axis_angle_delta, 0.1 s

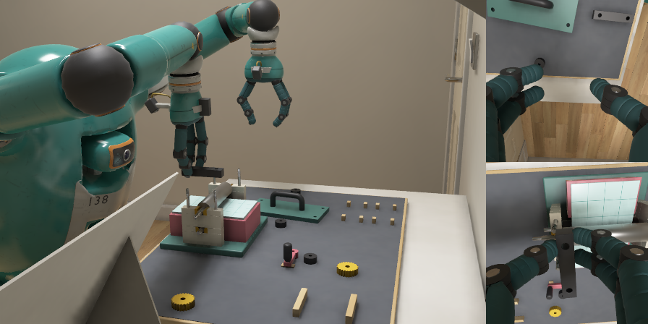R 341 -4 976, -1 4 -100, -15 99 4, 10, tips 0 -15 145, 12 12 147, -12 12 146. L 362 306 1010, 0 0 -100, -99 -14 0, 44, tips 0 31 145, 12 -30 147, -12 -30 147. Base. Camera 898 -932 1285, -42 87 -27, 90 43 -2

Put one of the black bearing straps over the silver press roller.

right position: 0.0 0.0 -0.1; rotation: 0.25 0.58 0.78 0.2; gripper: 0.0; thumb: 0.0 2.2 -1.0; index: 0.0 -1.7 -0.8; middle: 0.0 -1.6 -0.8
left position: 0.0 0.0 -0.1; rotation: 0.42 0.90 -0.12 0.1; gripper: 4.4; thumb: 0.0 -0.1 0.0; index: 0.0 0.0 0.0; middle: 0.0 0.0 0.0
base: 0.0 0.0 0.0
